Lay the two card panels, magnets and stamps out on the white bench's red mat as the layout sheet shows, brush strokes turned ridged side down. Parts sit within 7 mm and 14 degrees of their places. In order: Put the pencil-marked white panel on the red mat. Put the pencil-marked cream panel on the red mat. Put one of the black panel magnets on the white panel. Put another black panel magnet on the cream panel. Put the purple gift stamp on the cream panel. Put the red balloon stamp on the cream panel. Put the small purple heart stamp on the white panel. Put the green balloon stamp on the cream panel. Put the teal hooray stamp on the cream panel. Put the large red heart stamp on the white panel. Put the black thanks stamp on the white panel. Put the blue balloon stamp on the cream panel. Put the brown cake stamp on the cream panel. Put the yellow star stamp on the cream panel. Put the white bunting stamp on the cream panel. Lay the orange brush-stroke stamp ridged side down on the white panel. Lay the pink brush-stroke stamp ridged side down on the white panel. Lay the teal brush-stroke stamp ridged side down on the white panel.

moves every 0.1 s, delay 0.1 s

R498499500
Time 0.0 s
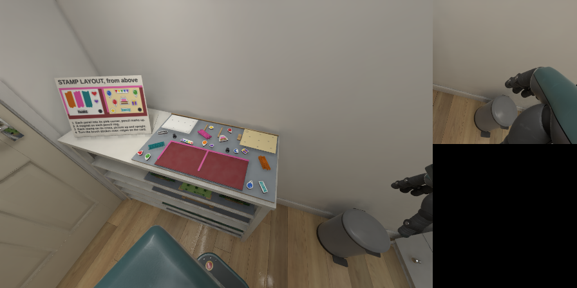C547 R603581278501600501561499579096t515488623i521606624m504606625r487607622l472604602e616559183 E537548

R498497500
R498492500e499493497
R499486500e499485497
R498480500e499478497
R498474500e500476498
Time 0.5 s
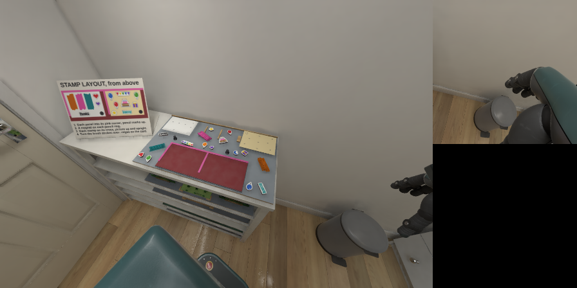C547 R603581278500600501561499579096t515488623i521606624m504606625r487607622l472604602e616559183 E537548

R498473500e500479499
R499476500e500482498
R499479500e499480498
R498478500e499477497
R498476500e499476497
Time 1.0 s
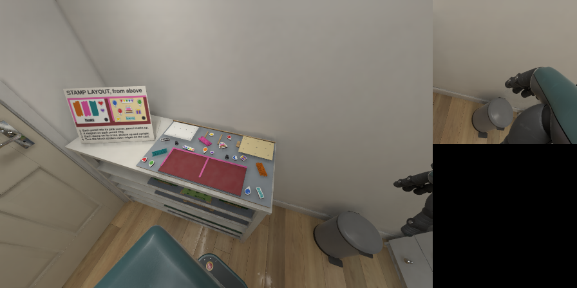C547 R603580278500600501561499579096t515488623i521606624m504606625r487607622l472604602e616558184 E537548

R498475499e499476497
R498477499e499478497
R498479500e499479497
R499478500e499478497
R499477500e499477497
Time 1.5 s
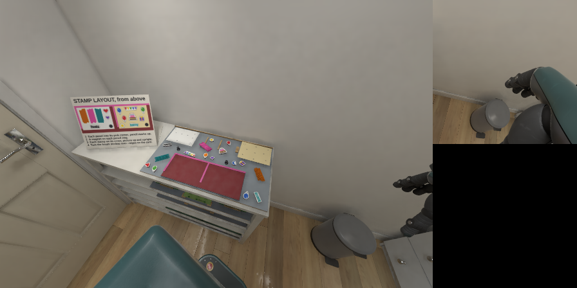C547 R603580278500600501561499579096t515488623i521606624m504606625r487607622l472604602e616560184 E537548

R498481500e499478496
R498488500e499484495
hold
hold
R498499500
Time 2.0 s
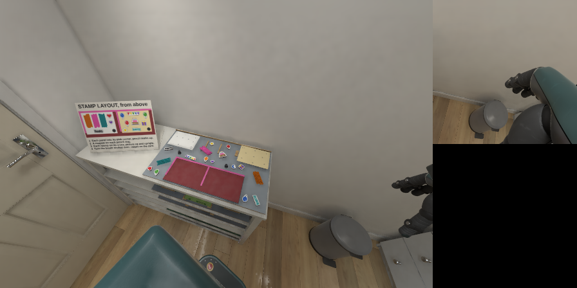C547 R603581278500600501561499579096t515488623i521606624m504606625r487607622l472604602e616558183 E537548

B500503502
B501511506
B502523513
B502535520
B502545526
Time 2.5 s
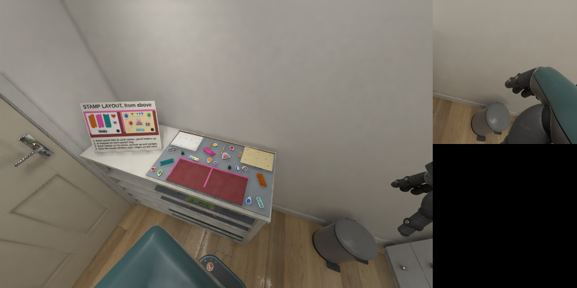C547 R602581279500600501561499579096t515488623i521606624m504606625r487607622l472604602e616558183 E537548

B502554530
B503560534
B503565537
B503568539
B502569539
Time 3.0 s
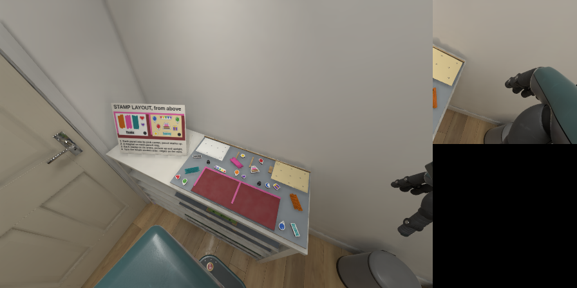C547 R602581278500600501561499579096t515488623i521606624m504606625r487607622l472604602e615558184 E537548

B502568538
B502564537
B503559534
B503552530
B503544524
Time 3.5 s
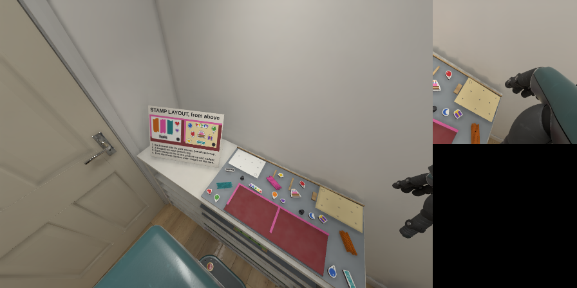C547 R603581277501600500561499579096t515488623i521606624m504606625r487607622l472604602e616558182 E537548

B502533519
B501522513
B500511507
hold
hold
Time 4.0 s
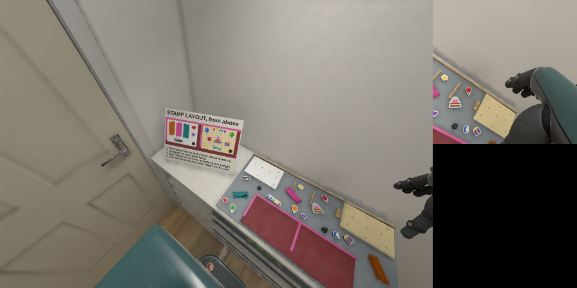C547 R603581277500600501561499579096t515488623i521606624m504606625r487607622l472604602e616558182 E537548

hold
hold
hold
hold
hold
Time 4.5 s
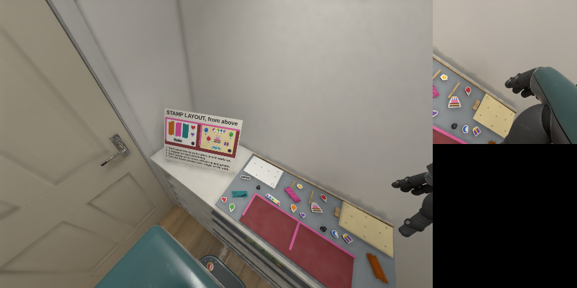C547 R603581278500600501561499579096t515488623i521606624m504606625r487607622l472604602e616558183 E537548

hold
E496501
E477507
E448515
E423522
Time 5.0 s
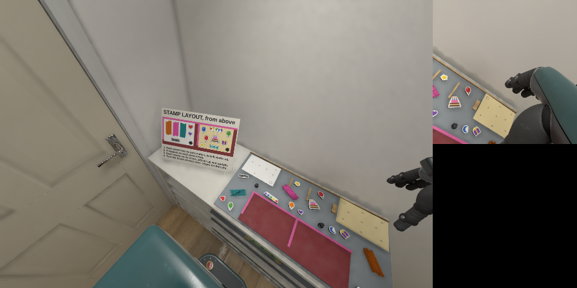C549 R599580286500600501555499584096t515488623i521606624m504606625r487607622l472604602e619558192 E533549

E415524
E432519
hold
hold
hold
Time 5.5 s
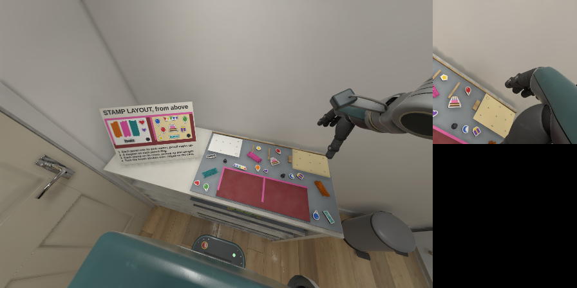C554 R577579315500600501526499597096t515488623i521606624m504606625r487607622l472604602e625556232 E514554

hold
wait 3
Rm500499500
Ri498500500m500485500r500492501l500499501
Ri496500500m500453485r500462496l502480507
Ri495500500m501445465r502437471l505448498
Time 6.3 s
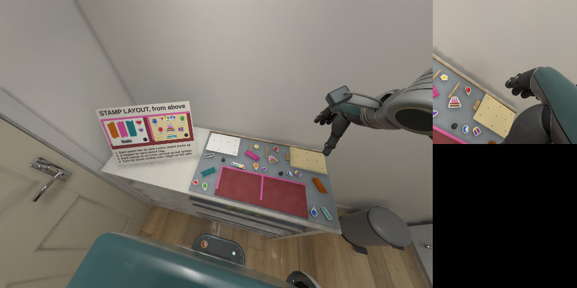C554 R576579315500600501525499597092t515488623i519606624m504585623r487592623l472599605e625556233 E514554

Rm502459453r502447450l507438471
Ri498500500m502483465r502475452l505460452
Rr501496474l502487464
Rl500500483
Rr500500498
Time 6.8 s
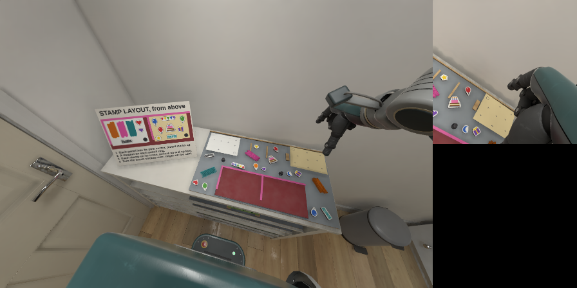C554 R576579315500600501525499597072t515488623i515605624m506543575r490540568l478538562e625556233 E514554

R498500500m500500499r500500498l500501497
R497502504
R495506511500501501500
R492511520500502503500
R488516528500502503500
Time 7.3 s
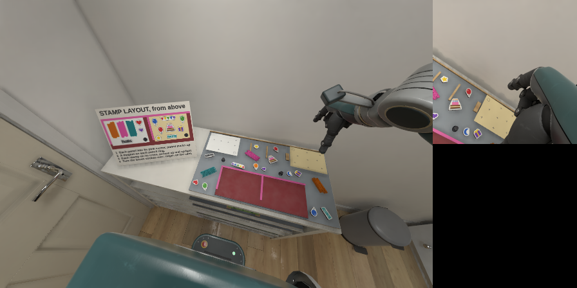C554 R574582322497600501527500596072t515488623i515606624m506543574r490540566l478539560e624557238 E514554

R485522534500502503500
R481529539499503503500e489512536
R476535542499503503500e485513540
R470542544500503502500e481518542
R465548544500503501500e475524544
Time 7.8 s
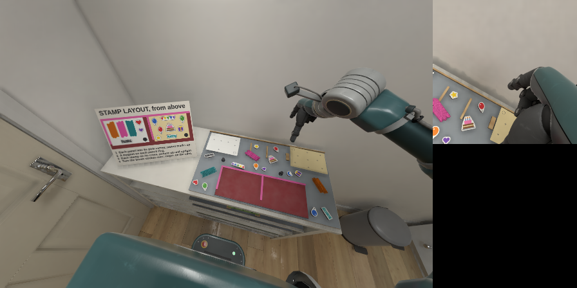C554 R564597341493600499531503595072t515488623i515606624m506543574r490540566l478539560e617564258 E514554

R460553542e470526544
R455556538501502499500e467524542
R451557533502501498500e462526540
R448555527503500497500e459526536
R447552521503498497500e458525531
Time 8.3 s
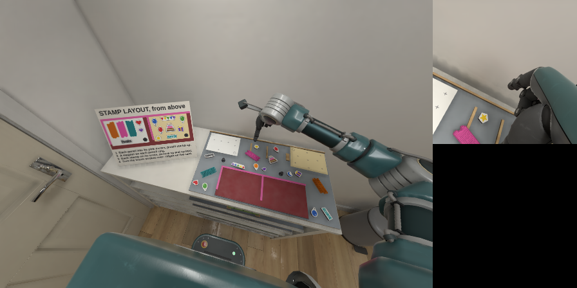C554 R542626360495600500533502594072t515488623i515606624m506543574r490540566l478539560e599578280 E514554

R448547516504497497500e458523526
R451541512504497497500e460521521
R455534508504497497500e463518517
R461527505504497497500e468514513
R468521502504497498500e474511509
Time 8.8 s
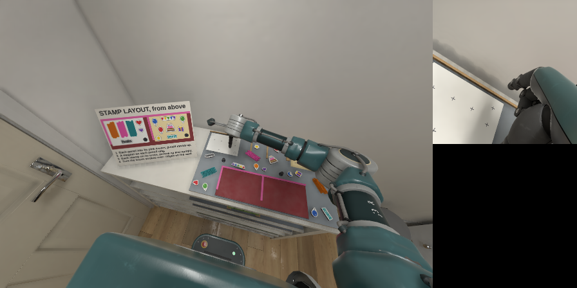C554 R518646367500600505527495596072t515488623i515606624m506543574r490540566l478539560e580587291 E514554

R477514501504498499500e481507506
R486508500502499499500
hold
hold
R499500499
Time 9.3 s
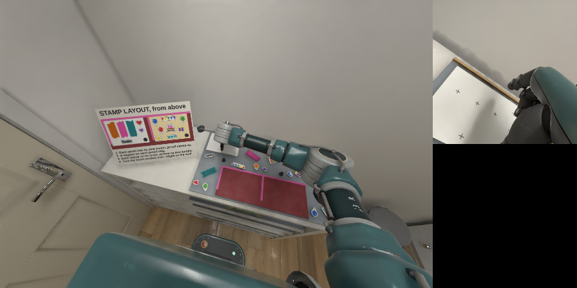C554 R512650368502600508525491596072t515488623i515606624m506543574r490540566l478539560e574589292 E514554

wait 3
R499499499
R498499498
hold
R498499499
hold
hold
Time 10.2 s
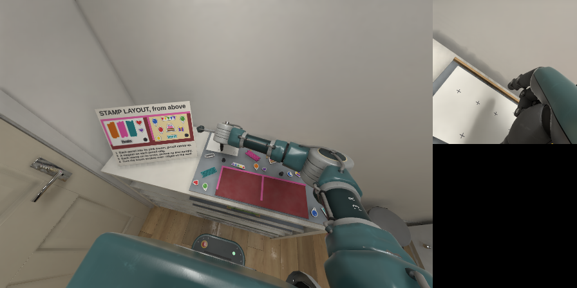C554 R512650367502600508525491596072t515488623i515606624m506543574r490540566l478539560e574590292 E514554

R498510501501499500500
R497522502
R497528501
R498526500
R500521499
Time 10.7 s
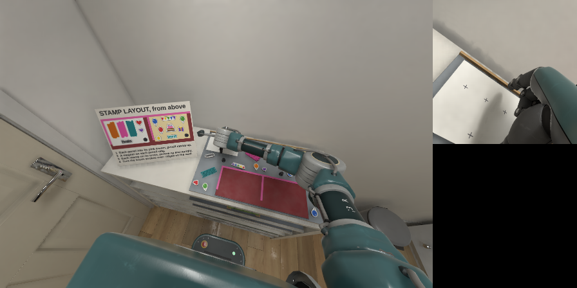C554 R511661368501600509524491597072t515488623i515606624m506543574r490540566l478539560e571594291 E514554

R500516499
R499510499
R498507499e496501501
Re497499502
hold
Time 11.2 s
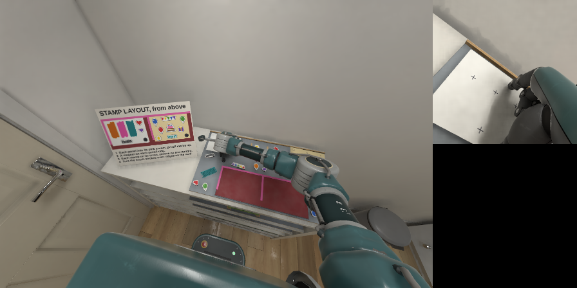C554 R511666368501600509524491597072t515488623i515606624m506543574r490540566l478539560e570597290 E514554

R499500499
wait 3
R499501499
R499503499
hold
hold
R501499503501500499500
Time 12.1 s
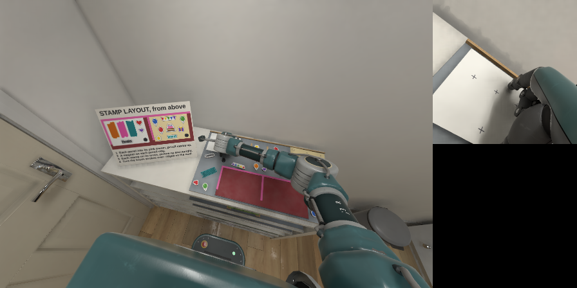C554 R511666368501600509524491597072t515488623i515606624m506543574r490540566l478539560e569597290 E514554

R503498507
R503498509501501499500
R502498507
R500499502
R499499498499500500500
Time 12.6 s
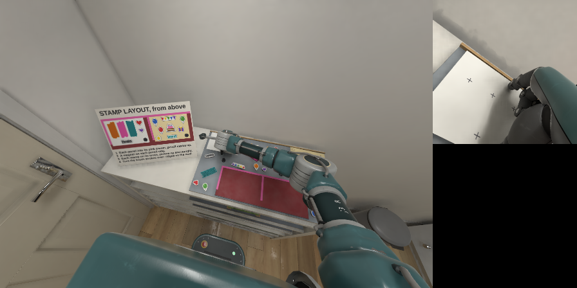C554 R513666372502599510525490596072t515487623i515606624m506543574r490540566l478539560e568596291 E514554

R498501497495500501500
R499503499493500502500
R499503501494500502500
R499502501496500501500
R500502504
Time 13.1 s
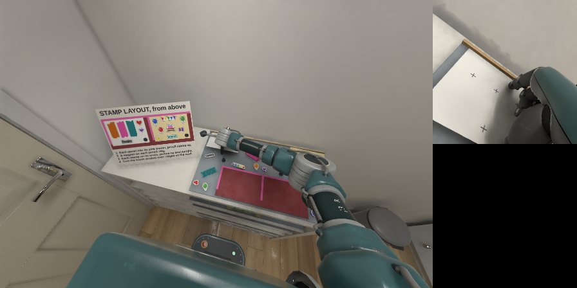C554 R513666372500600501525499597073t515487623i515607623m506543574r490540566l478539560e567596292 E514554

R501501507501500499500
R502498506508500497500e501499501
R501493503514500496500t500503501
R501488501517500496500t500506502
R501487501517500496500t500509503
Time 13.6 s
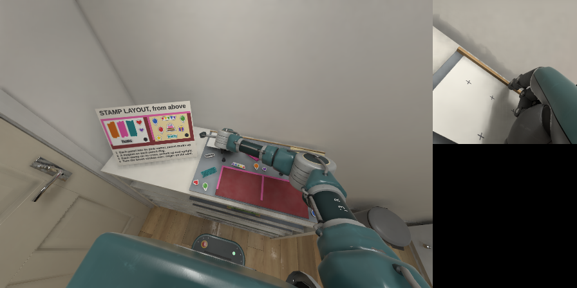C554 R513663374504598517524482595077t515482621i515606624m506543574r490540566l478539560e569596292 E514554

R501487501517500495500t500509503
R500487501516500495500t500510503
R500488501516501495500t500511504e501503497
R500488501517501496500t500511504e500503497
R501488501518500496500t500512504e500505497
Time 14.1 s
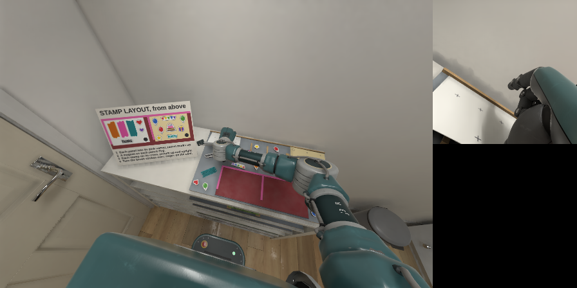C554 R513656375511589544522455586077t515483621i515606624m506543574r490540566l478539560e570598290 E514554

R501488501517500495500t500514504
R502489501517500495500t501515505
R501490502517501495500t501515504
R499495500511500497500t500501500
R497496498505500499500t500493498
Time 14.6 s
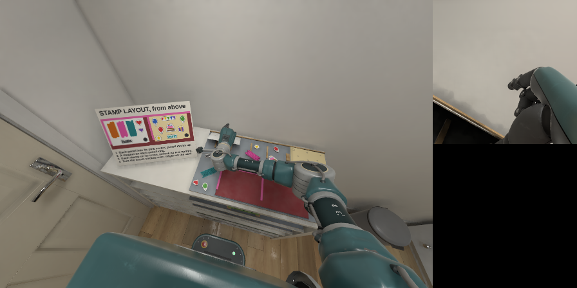C554 R514650375517574565518432571064t516495625i515606624m506543574r490540566l478539560e569601287 E514554

Rt500491498
hold
R499500499t500498499
Rt500507501i500497501
Rt500512501i500492502
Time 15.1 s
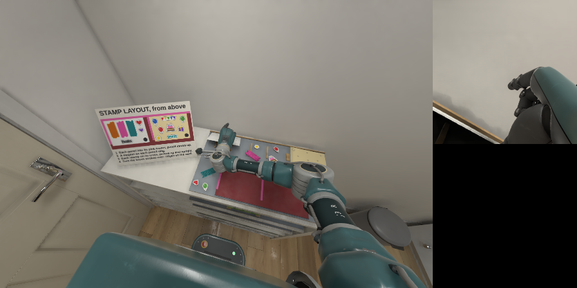C554 R513650375517573566518432571066t516492624i515604624m506543574r490540566l478539560e569601287 E514554

Rt500516501i500489501
Rt499513500i499487500
Rt499512500i499489500
Rt500514500i500488500
Rt500516500i500487500
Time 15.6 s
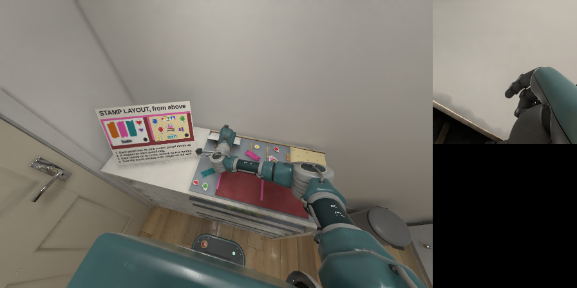C554 R513650375517573566518432571038t515512624i515586625m506543574r490540566l478539560e569601287 E514554

Rt500512500i500488500
Rt500509500i500488500
Rt500508500i500488500
Rt500509500i501488500
Rt500510500i501488500
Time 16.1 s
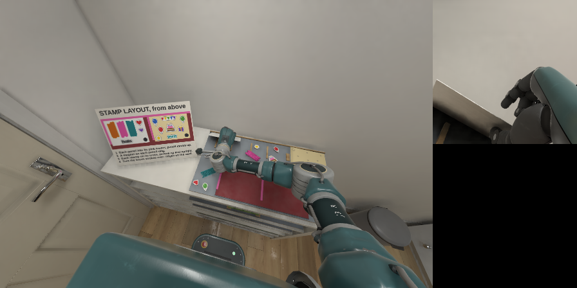C554 R513650375517573566518432571012t515528625i515567626m506543574r490540566l478539560e569601288 E514554

Rt500503499i500495499l501500499
Rt500500499i500498500l501500500
Rt500499500i500499500
Rt501505499i501495499m500500499r500500499l500500499
Rt500500501i500498500m499500500r500501500l500499500
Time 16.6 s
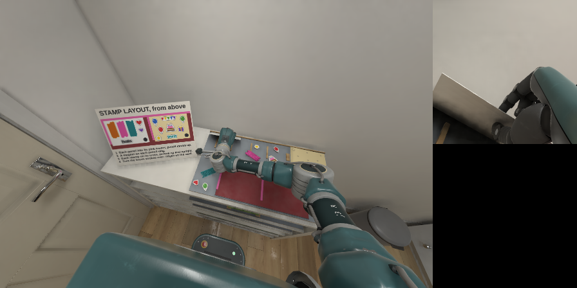C554 R514650375517573566518432571003t515533624i516559625m506543574r490540566l479539559e569601287 E514554

Rm500500501l500500501
Rt500503499i500497499m500500499r500500499l501500500
Rt501510497i502491497m500500497r500500497l501500497
Rt500502500i500501500m500501500r500499500l500500499
R499499500t500502500i500501501m500500501r500500501
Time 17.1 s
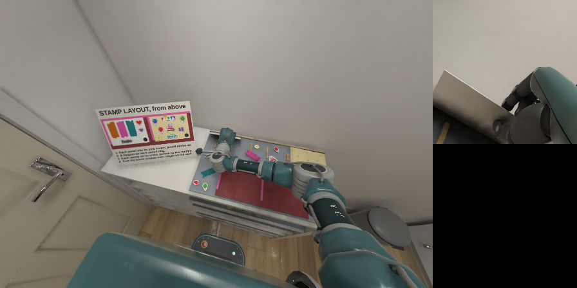C554 R513650375517573566518432571000t515536624i517555624m506544573r490540565l479539558e569601288 E514554

R499498501t501505498i500498499m500500499r500500499l500501500
R500497502t501510497i501492497m500500497r500500497l501500497
Rt500499501i499504501m500499501r500500501l500500501
R499498501m500499502
R499499500r500500502l500500502
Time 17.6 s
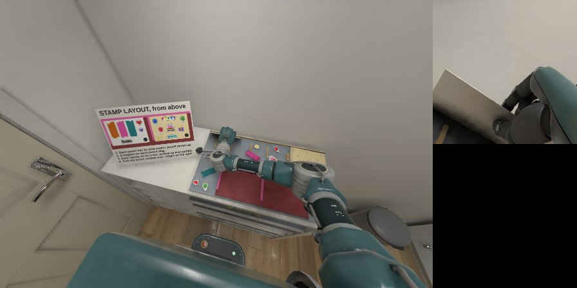C554 R514649376517573566518432571000t515535625i516556625m506544574r490540565l479539559e570601288 E514554

Rm500499501r500500501l500500501
hold
Rt499502500i500498501
Rt500502499i501496500m500500499
Ri501494500
Rt500504499i500496499
